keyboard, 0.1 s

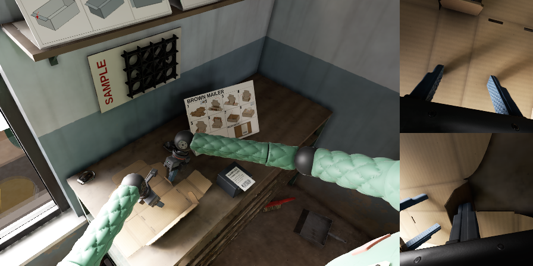R -60 984 712, -26 93 -27, 66 37 66, 0. L -122 1008 617, 30 90 30, 71 0 -71, 72. Base. Camera 1026, 5 69 72, 100 -7 0

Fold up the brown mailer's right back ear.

R> a3 f4 s3
